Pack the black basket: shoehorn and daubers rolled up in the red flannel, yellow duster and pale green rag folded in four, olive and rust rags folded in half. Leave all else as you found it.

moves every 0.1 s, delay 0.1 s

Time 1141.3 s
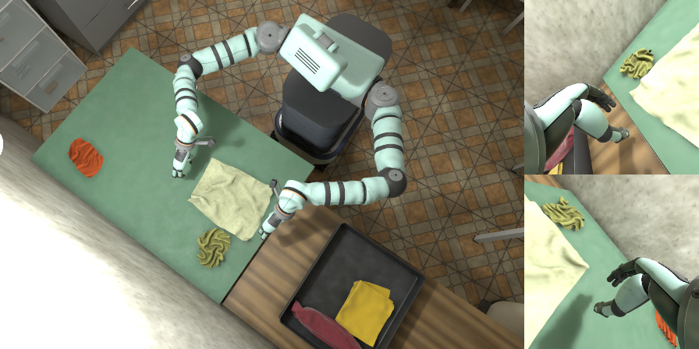C576 R429790324499600499447498415042t513512605i518566605m504567605e432774413 L500790274499600498562502579042t513488604i518433605m503433605e590750302

hold
hold
hold
hold
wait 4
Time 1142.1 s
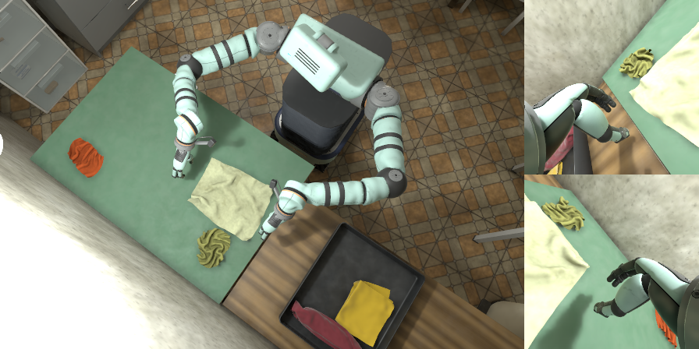C576 R429790324499600499447498415042t513512605i518566605m504567605e432774413 L500790273499600498562502579042t513488604i518433605m503433605e590750302

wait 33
R505502497499499500500t500502500i500499500m500498500 L497502506500498500500t500498500i500502500m500502500
R510506494t500506500i500497500 L492506512500496500500t500493500i500504500
R512508492500498500500t500502500i500499500 L490508515500496500500t500498500i500502500m500502500
R512508492500497500500 L490508516500496500500t500493499i500505499m500503499
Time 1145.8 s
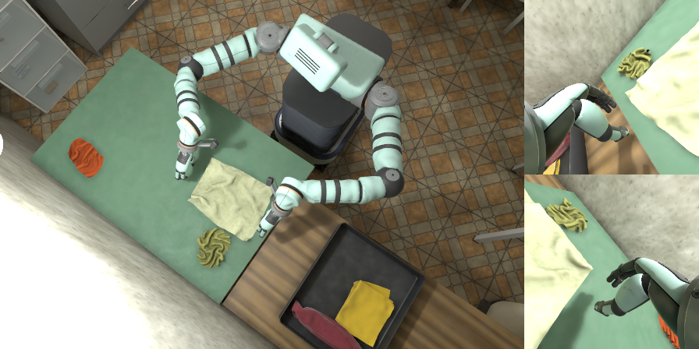C576 R432793321499600498449498414037t513515605i518564605m504565605e432775411 L497793277499600498558502581036t513484604i518436605m503435605e587750303

R512507493 L491507515500496500500t500502500i500499500m500501500
R513507493500498500500 L491507515500496500500
R512508493500498500500 L491508514500496500500
R511510493500498500500 L491509513500495500500
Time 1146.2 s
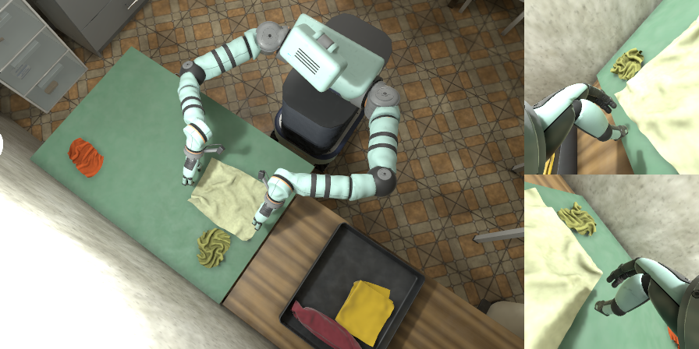C576 R437797317499600499452498413038t513514605i518565605m504565605e434778408 L493797283499600498553502585037t513485604i518436605m503436605e582750304

R510512493500497500500 L493512512500495500500
R508513494500497500500 L495513511500496500500
R507513496500498500500 L496514509500497500500
R505512498499498500500 L498513506500497500500
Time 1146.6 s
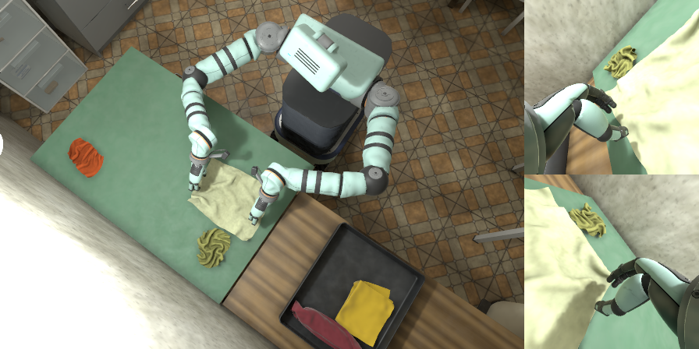C576 R440803315499600499455498411038t513514605i518565605m504565605e435781406 L490803288500600498547502588037t513486604i518435605m503436605e577752304

R503511499 L499511503
R502508500 L500508501
R502503501 L501503501
hold
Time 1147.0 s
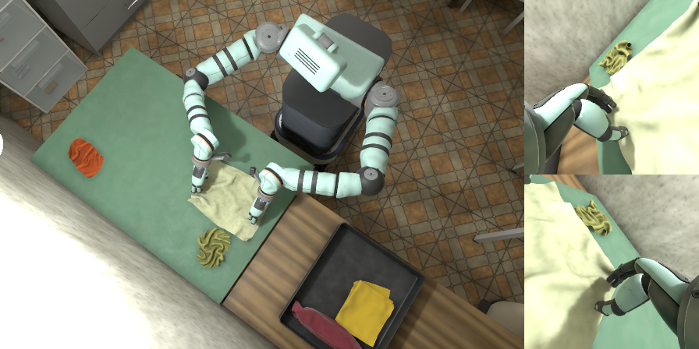C576 R441807314499600498456498410038t513514605i518565605m504565605e435784406 L489807288500600498546502589038t513486604i518435605m503436605e576753304

hold
R500501501 L501501501
R500503501 L501503501
R501504500 L501504501
R501503500 L501504501
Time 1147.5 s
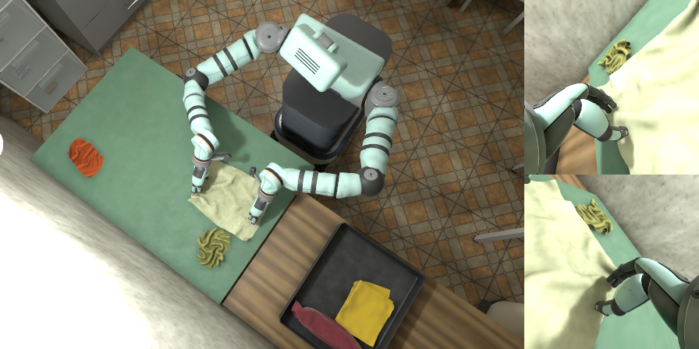C576 R441809314499600498456498410038t513514605i518565605m504565605e436785407 L490809289500600498546502589038t513486604i518435605m503436605e576754304

R501503501 L501503501
R501503501 L501503501e496501501
R501503501 Le497500501
L500502500
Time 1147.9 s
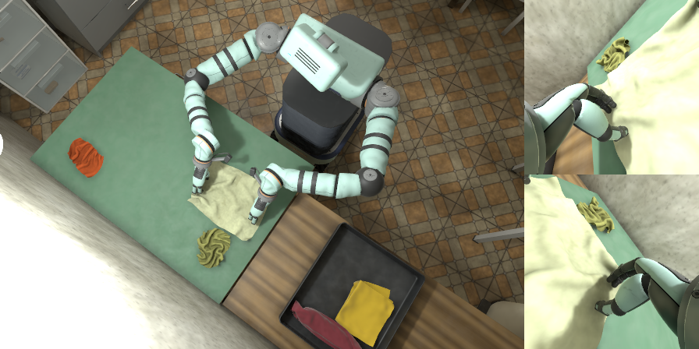C576 R441810314499600498456498410037t512515604i518565605m504565605e436785407 L490810289499600498546502589037t513485604i518435605m503436605e575754304

Rt501498500
Lt500502500
Rt501501500i500497500m500497500 Lt500498500i500502500m500503500
R500502500t501504500i500495500m500495500 L500502499t500496500i500504500m500505500
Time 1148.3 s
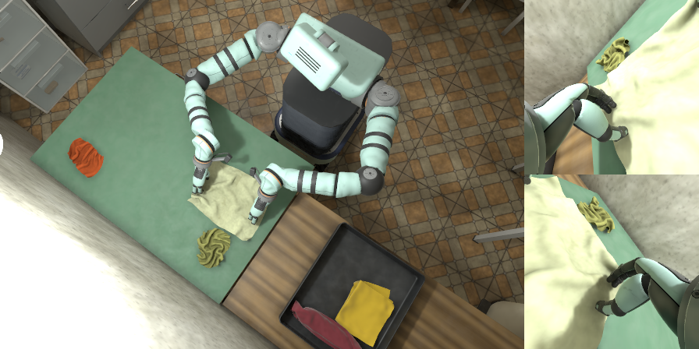C576 R441810314499600498456498410036t512515604i518565605m504564605e436785406 L490810289500600499546501589037t513485604i518436605m503436605e575754304

R499502499 L500502498i500504500
R499502498i500495500m500495500 L500502498i500505500m500505500
R499502497t501500500i500495500m500495500 L499502497t500495500i500504500m500505500
R499502497i500495500m500495500 L499502497t500499500i500504500m500505500
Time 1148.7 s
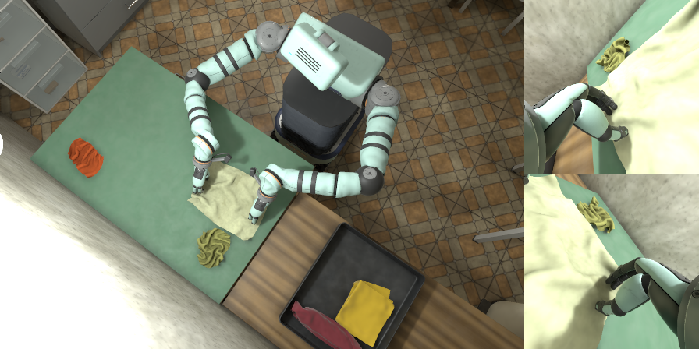C576 R441810314499600498456498410032t512514604i518559605m504558605e436785406 L489810288500600499546501589031t512485604i518441605m503442605e575754304

R499502497t500501500i500495500m500495500 L499502497i500504500m500505500
R499502498t500501500i500495500m500495500 L500502497t500499500i500504500m500505500
R499502498i500495500m500495500 L500502497i500504500m500505500
R499502498i500494500m500495500 L499502497t500498500i500504500m500505500
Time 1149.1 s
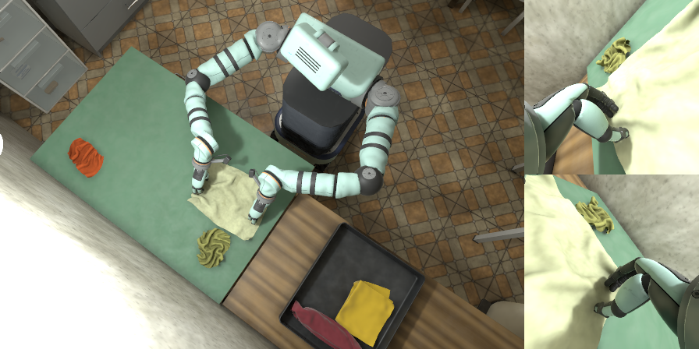C576 R440810312499600498456498410029t512511604i518554606m504553605e436785405 L489810287500600499546501589029t512488605i518445605m503448605e574755304

R499502498i500494500m500495500 L499502497i500504500m500505500
R499502498i500494500m500495500 L500502497i500504500m500505500
R499502498i500493499m500495500 L500502497i500504500m500505500
R499502498i500493499m500495500 Li500505500m500505500
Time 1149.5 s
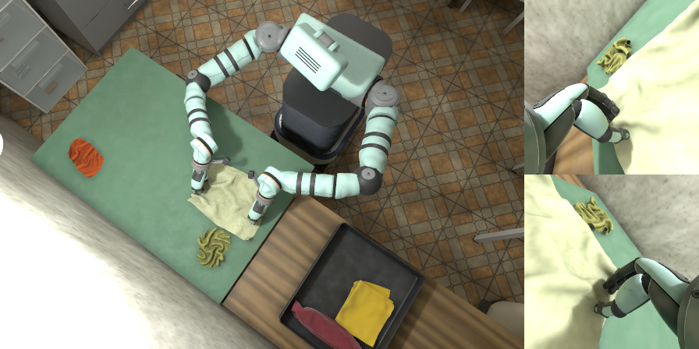C576 R440810311499600498456498410023t512511604i518548606m504547605e437785404 L488810286500600499546501589025t512490605i518450605m503453605e574755304

R499502498i500493499m500495500 L500502498i500505500m500505500
Rm500495500 L500502498i500505500m500505500
Ri499495499m500495500 Li500505500m500505500
Rt501505500i499498500m500498500 Li500505500m500505500
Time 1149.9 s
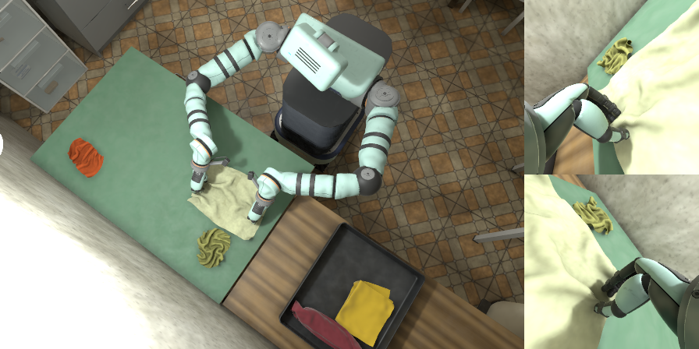C576 R440810311499600498456498410017t512512604i518541605m504541605e437785404 L488810285500600499546501589019t512489605i518455606m503459605e574755304

Rt501518498i499492497m500496498 Li500506499
Rt503532492i498484492m501492495 Lt500494500i500502500m500501500
Rt504539485i497479487m501488493 Lt501480497i499509496m501505497
Rt504533486m501489494 Lt503467491i497516492m501509495
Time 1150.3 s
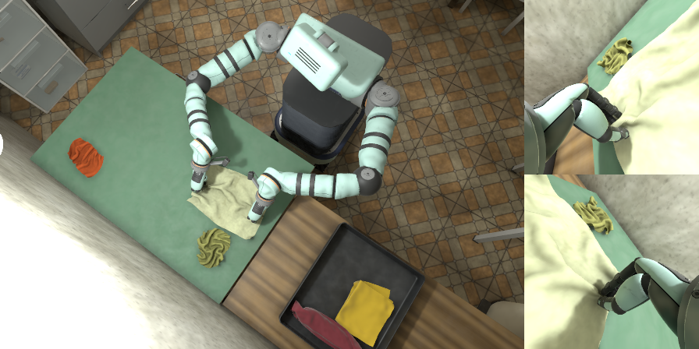C576 R440810311499600498456498410001t513522604i517535603m505537603e437785404 L488810285500600499546501589010t512485605i518462604m503463605e574755304

Ri497482488 Lt504460485i497520488m502511493
Rt504533485 Lt504467486i497516489m501508495
Rt504534485 Li497517489
Lt504467485
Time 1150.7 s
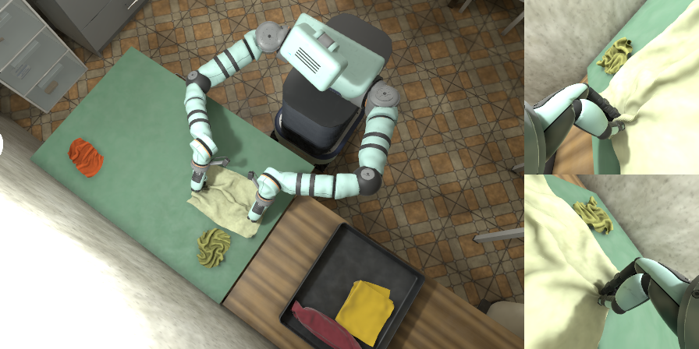C576 R440810311499600498456498410000t513523604i517536603m503536604e437785404 L488810285500600499546501589000t512476604i517465603m504466603e574755304

hold
Rt504534484
Lt504467485
R500500500 L501500499
L501499499
R500499501 L501498500
R501498501 L501497500
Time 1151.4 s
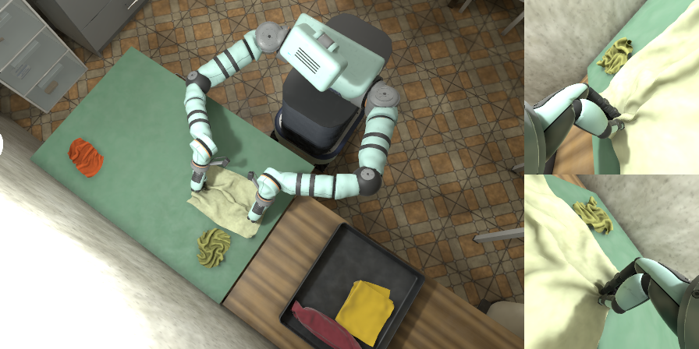C576 R440810311499600498456498410000t513524604i517536603m503536604e437785404 L488810285500600499546501589000t512475604i517464603m504466603e574755304

R501497501t504534484 L501497500
R501497501 L501497501
R500497501
R501495502t504534484 L501496501
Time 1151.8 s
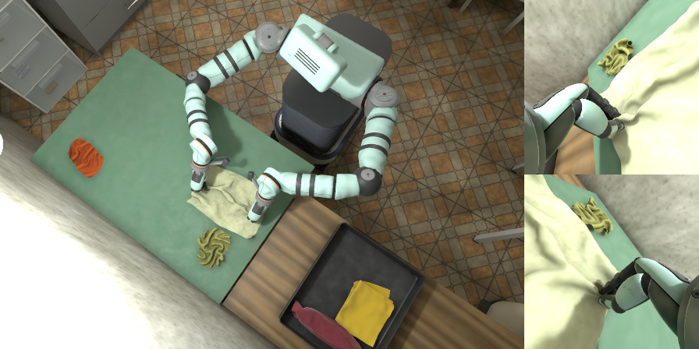C576 R439809311499600498456498410000t513524604i517537604m503536604e437785404 L488809285500600498546502589000t512475604i517464603m504466603e574754304

R502490503 L502491502
R503486504 L502486503499501501500
R503484504499501500500 L502484503499502501500
R503484504 L502485503
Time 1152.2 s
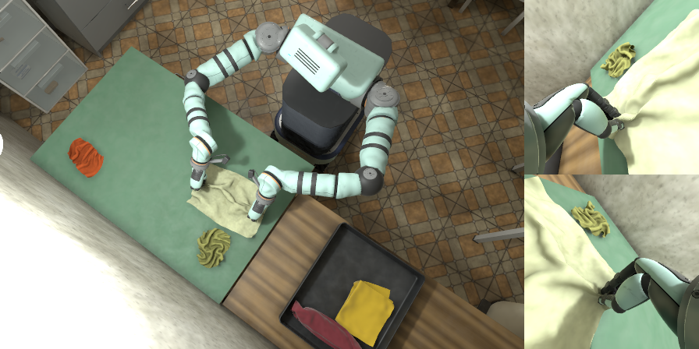C576 R440804312499600497455497411000t513524604i517537604m503536604e436782404 L488804286499600497547503588000t512475604i517464603m504466603e575752305

R502485504500501501500 L501485503500501500500
R502487504 L501487502499501500500
R502492502 L501492501499501500500
R501497501 L501497501
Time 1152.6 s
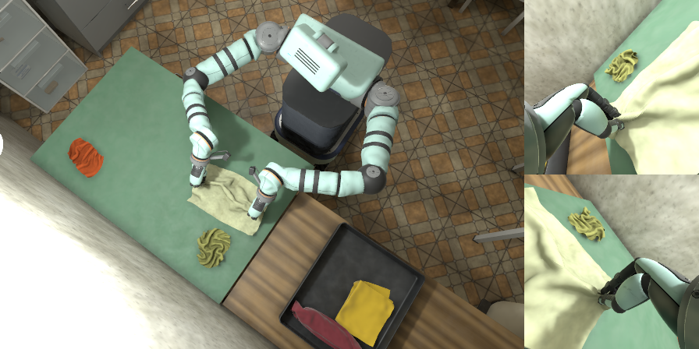C576 R441800313498600497455497411000t513524604i517537604m503536604e436780404 L488800286499600497548504587000t512475604i517464603m504466603e576750305

hold
hold
R501499501499500500500
hold
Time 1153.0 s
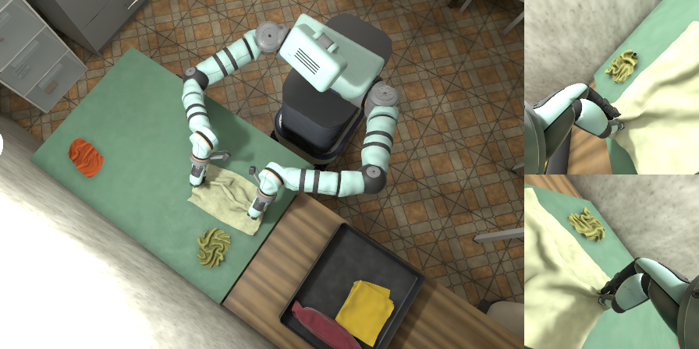C576 R441800313498600497455496411000t513524604i517537604m503536604e436780405 L488800286499600497548504587000t512475604i517464603m504466603e576750305

hold
hold
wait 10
R502491503500501500500 L502491502500501501500
R504483506 L504484504500502501500
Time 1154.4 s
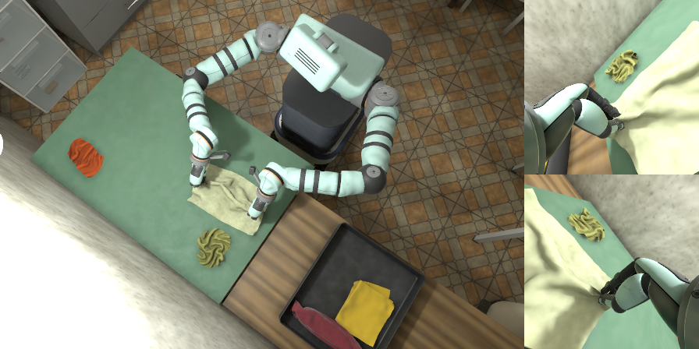C576 R441799313498600497454496411000t513525604i517537604m503536604e436779405 L488799287498600497549504587000t512475604i517464603m504466603e577750305

R506480507499501500500 L504481505500502500500
R505481506499502501500 L504482505500502500500
R504482506500502500500 L504482504499503500500
R505482507500502500500 L504482504499503500500
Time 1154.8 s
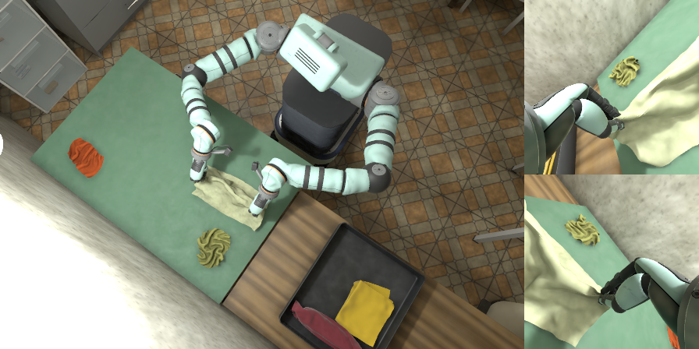C576 R442791316498600496452495412000t513525604i517537603m503536604e435775405 L490791288498600496552505585000t512475604i517464603m504466603e579746305

R507483508 L505483505500502500500
R507484509500502500500 L505483507500502500500
R507484510 L506484508500502500500
R508485511500501500500 L507486508500502500500
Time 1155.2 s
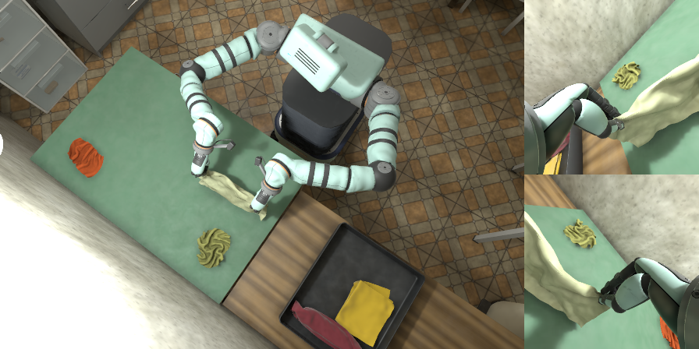C576 R445785319497600496450495414000t513525604i517536603m503536604e434771407 L492784291497600496555505583000t512475604i517464603m504466603e582743306

R509486512500501500500 L506487508500503500500
R509488513500501500500 L507487509
R509489513500501500500 L508488509500502500500
R510488513500501500500 L507489509500503500500
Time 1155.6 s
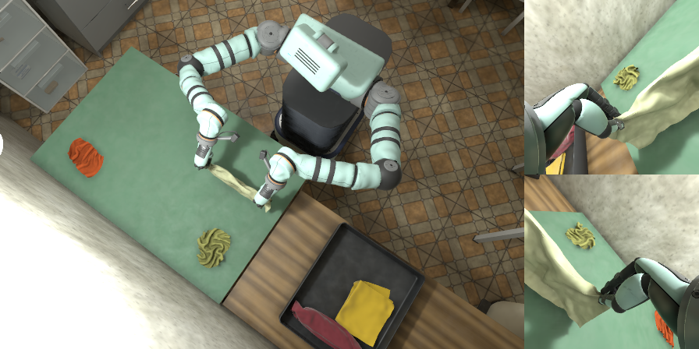C576 R449780325497600495448494414000t513525604i517536603m503536604e433767409 L495780294497600496558505581000t512475604i517464603m504466603e585740306

R510488513 L507489509
R508490512501501500500 L507490509500502500500
R505493507 L505493506
L502497502
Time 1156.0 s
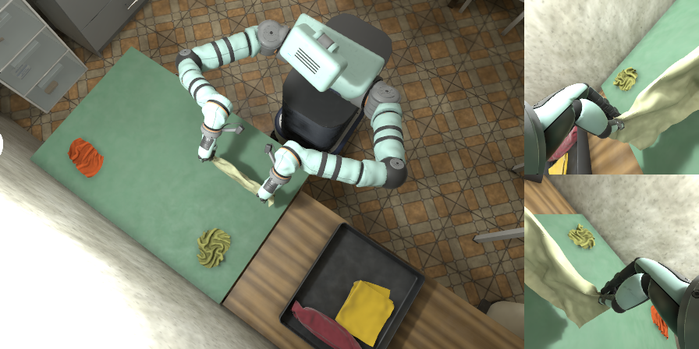C576 R452776329497600495447494415000t513525604i517536603m503536604e433763411 L497776297497600496560505580000t512475604i517464603m504466603e587739307

hold
hold
hold
hold
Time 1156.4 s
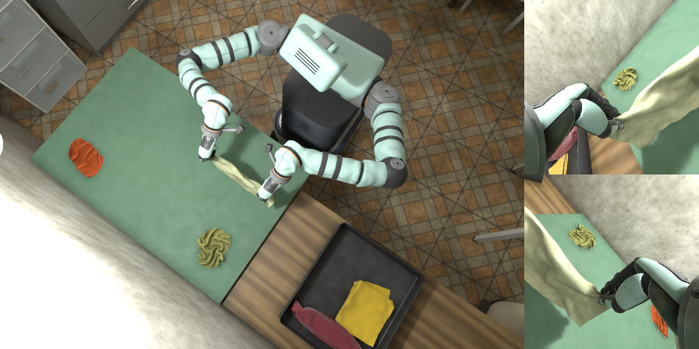C576 R452776329497600496447495415000t513525604i517536603m503536604e433763411 L497776297497600496560505580000t512475604i517464603m504466603e587739307

hold
hold
hold
hold
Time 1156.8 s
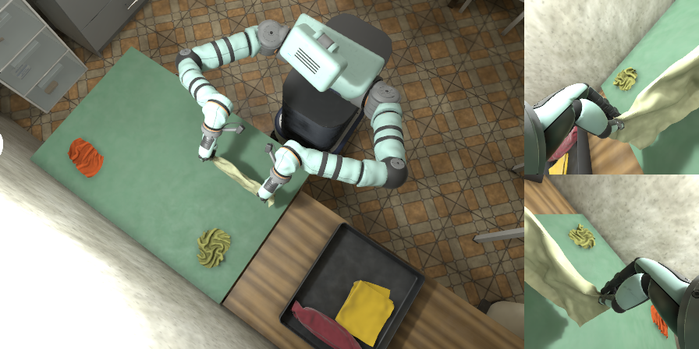C576 R452776329497600496447495415000t513525604i517536603m503536604e433763411 L497776297497600496560505580000t512475604i517464603m504466603e587739307

hold
R496499495499500500500 L496499494499500501500
R492500488498500501500 L491500488499501501500
R490501485 L490501485499501501500
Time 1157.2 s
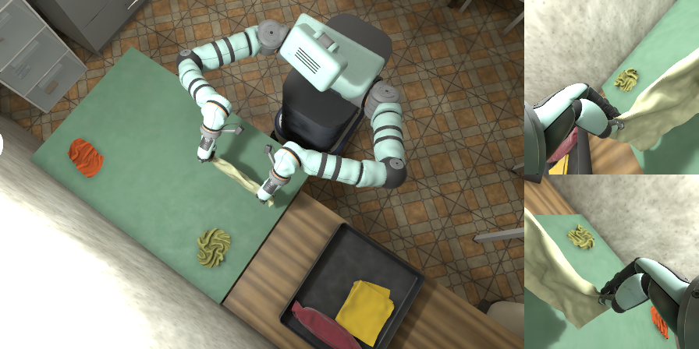C576 R450776326496600495447493415000t513525604i517536603m503536604e433764410 L495776294496600495561506579000t512475604i517464603m504466603e586740306

R489500485499499501500 L490500484498501501500
R490500485498499501500 L490500485498501502500
R490500486497499501500 L490500486498501502500
R490500486 L490499486
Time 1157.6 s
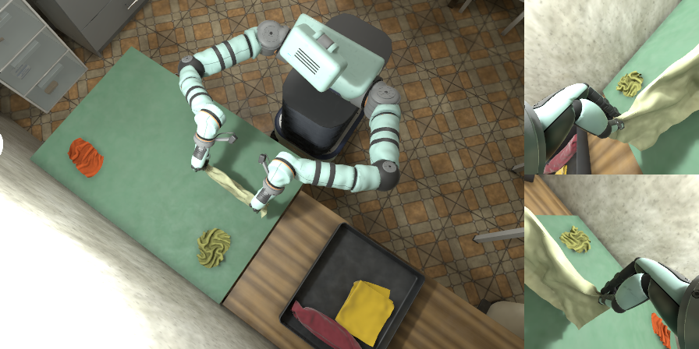C576 R445777319496600492449491415000t513525604i517536603m503536604e435767406 L490777287495600493562509578000t512475604i517464603m504466603e582743306

R490500485498500502500 L490500486498501501500
R490500485498500502500 L490501485498502502500
R490500486498499501500 L490500485
R490500486498499501500 L490500485498501502500
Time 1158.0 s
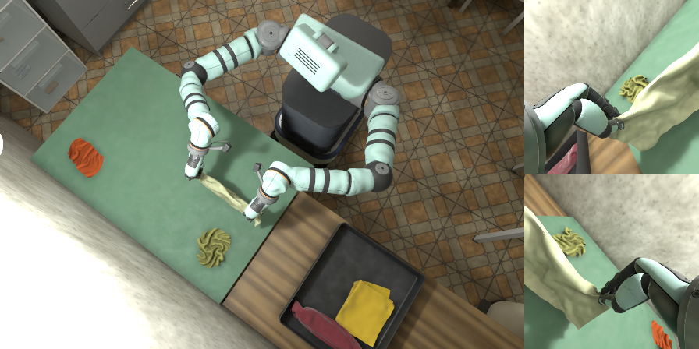C576 R440778312494599490450489414000t513525604i517536603m503536604e437768402 L485778280493599492563511577000t512474604i517464603m504466603e578746306

R490501486498499502500 L491502486e488507501
R492505487497500502500 L492505488498501502500e490506501
R494509490497500502500 L493508490497501502500e492509500
R498512498497500502500 L498512497497500503500e498511497
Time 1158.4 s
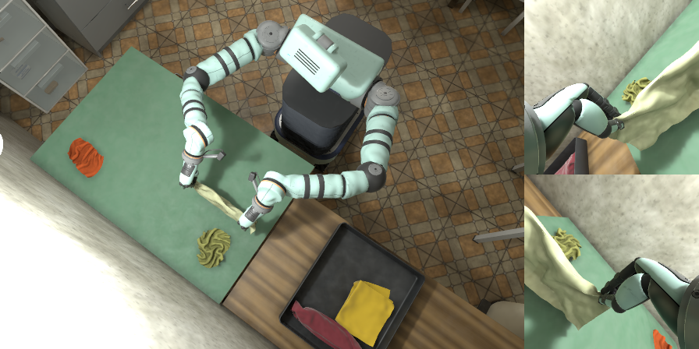C576 R436781306492599487451485414000t513525604i517536603m503536604e439771399 L481781274491599489564514576000t512474604i517464603m504466603e574748306

R503514505497500502500 L504514505497500503500
R507512510497500502500 L508513510497500502500
R510509513497500501500 L510510513
R511509515 L511509515499500501500
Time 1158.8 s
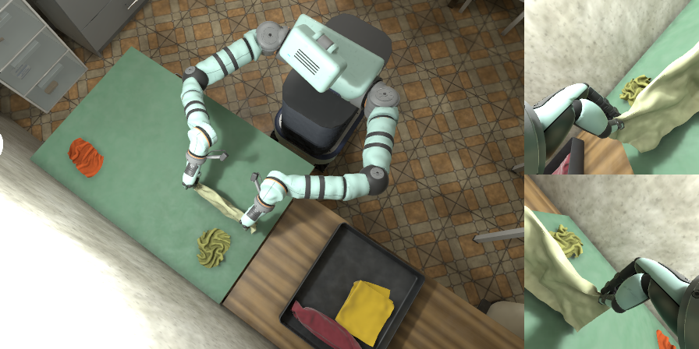C576 R438787309490598483451480415000t513525604i517536603m503536604e436776404 L483787277488598485563519575000t512474604i517464603m504466603e579750304

R511508516499500500500 L511508515499500502500
R511507515499500501500 L510508515499500501500
R511508515498500501500 L511507515498500501500
R510508515498500501500 L511507516
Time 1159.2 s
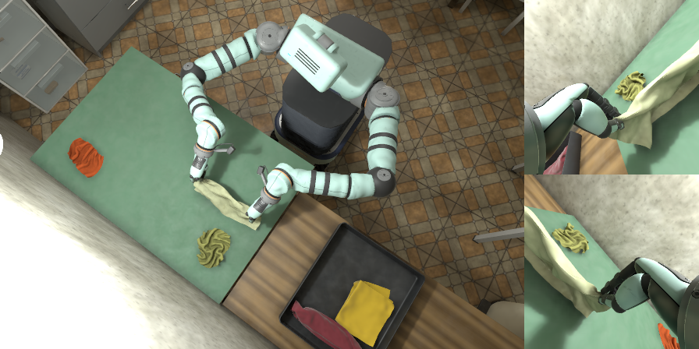C576 R442791315488597480451477416000t513525604i517536603m503536604e433779410 L487791283485597482562523575000t512474604i517464603m504466603e584751303

R511506515498500501500 L511507516499500501500
R511506516 L511507515498500501500
R511507516499500501500 L511507515499500501500
R511507515498500501500 L511507515499500501500
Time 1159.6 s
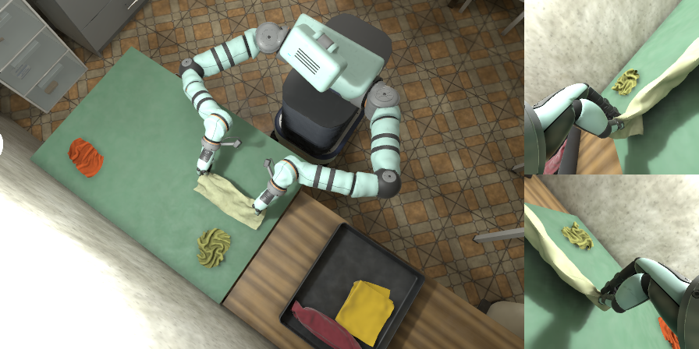C576 R447795322487596477452473417000t513525604i517536603m503536604e431781415 L492795290483597480562526574000t512474604i517464603m504466603e588752302

R511508514498500501500 L511507515498500502500
R511508515499499501500 L511508515
R511508515499499501500 L511508515499500501500
R511507515498500501500 L511508515498500501500e503502499
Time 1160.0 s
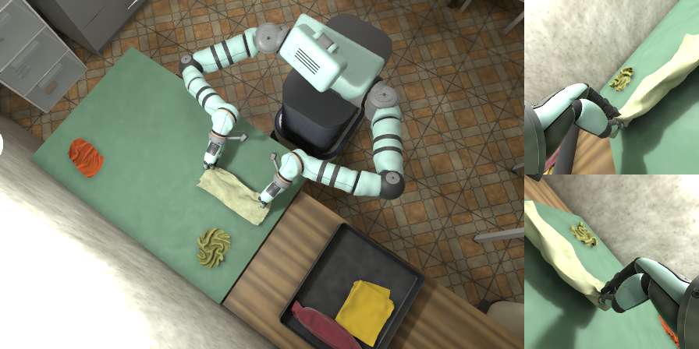C576 R451799328485595474453470417000t513525604i517536603m503536604e430784420 L496799296481596478561529573000t512474604i517464603m504466603e591753301

R510507515498501501500 L510508515498500501500
R510508515498500501500 L510507515498500502500
R511508515498500501500 L511508515498500502500
R511507515498500501500 L511508515498500501500
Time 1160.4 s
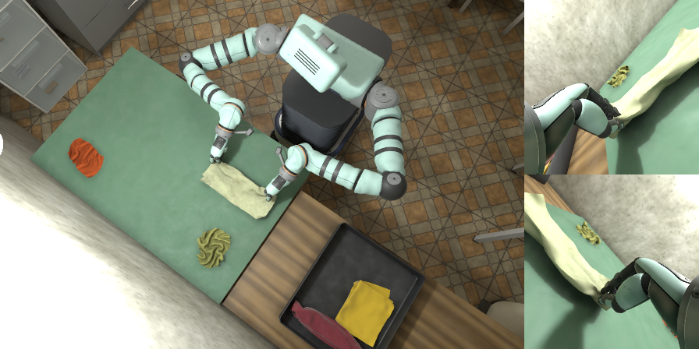C576 R456803334483594471453466419000t513525604i517536603m503536604e429786424 L501803303478594474560534572000t512474604i517464603m504466603e592755301

R511507514499500501500 L511507515499500501500
R511507515499500501500i497486490 L510507515499500501500
R511506514498500501500 L510507515498500501500
R509505512 L509505513
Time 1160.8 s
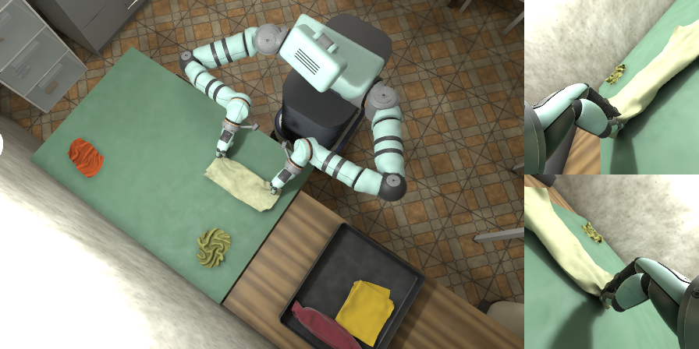C576 R460807341482593468454463420000t513528603i517533602m503537604e429789428 L505807309476593472560537571000t512474604i517464603m504466603e592757300

R507504510499500501500 L507504510499500501500
R504502506 L504502506
hold
L501498501
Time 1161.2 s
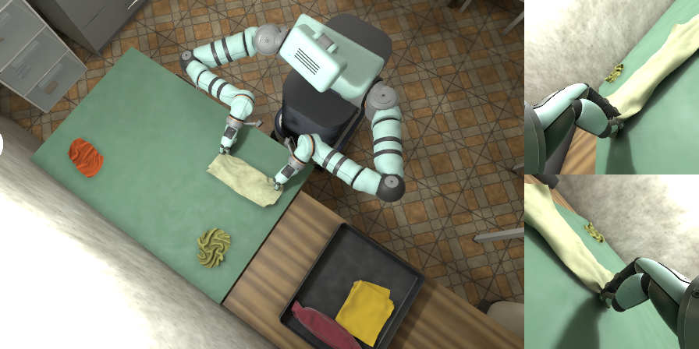C576 R462808343481593467454462420000t513528603i517533602m503537604e429790429 L507808311476593471559538571000t512474604i517464603m504466603e592758300

hold
Rt504529486i497485490
Rt502522491i499494496m501497497 Lt503476491i498510494m500500498
R501497501t500506499i501510502m500512501 Lt501493498i500493500m500486501
Rt499492501i501521503m500518502 Lt500505500i500482502m500476503
Rt499488502i502525503m500515500 Lt500508501i500480501m500480502
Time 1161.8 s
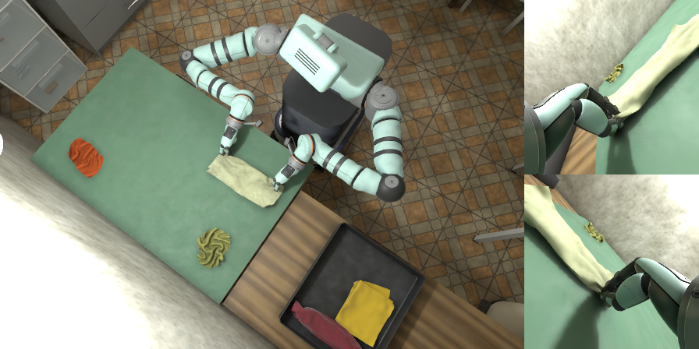C576 R462808343481593467454462420001t513530603i518542604m504547605e429790429 L507808311476593471559538571004t513472603i518456604m503453605e592758300

Rt500489502i500517502m500513500 Lt500510502i499481501m500487501
Lt500505501i500492500m500496499
Rt500499500m500503500 Li500498500
hold
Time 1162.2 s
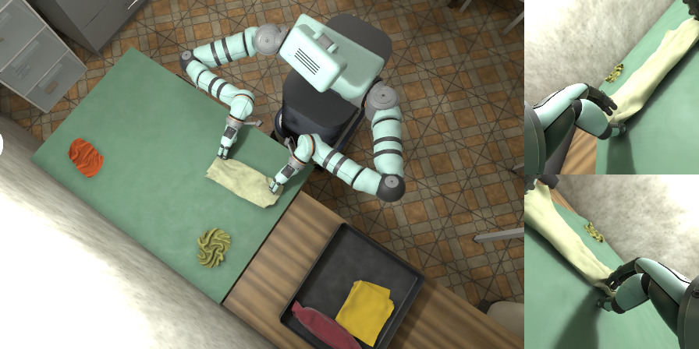C576 R462808343481593467454462420026t512520605i518559606m504559605e429790429 L507808311476593471559538571027t513480605i518441605m503441605e592758300

Li500501500
Li500501500
L501497501
R501498500 Lt500499500
hold
R501497501
